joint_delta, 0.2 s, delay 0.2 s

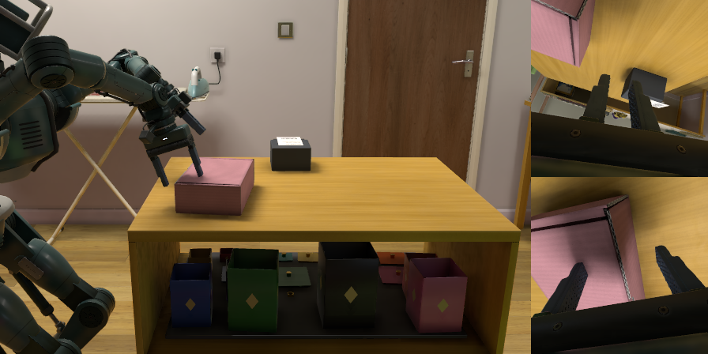R joints 125 16 -123 99 -76 61 -14, 499 -50 75, 31 0 -95, -95 3 -31, 83. L joints 119 56 -107 125 -115 70 83, 502 206 140, 70 -2 -71, -9 99 -12, 24. Torso joints 276. Base. Camera 791 -1368 483, -6 95 -29, 100 6 0

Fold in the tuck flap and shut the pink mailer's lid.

R493498496501494494504499 L500500500499500500500500 B500500500
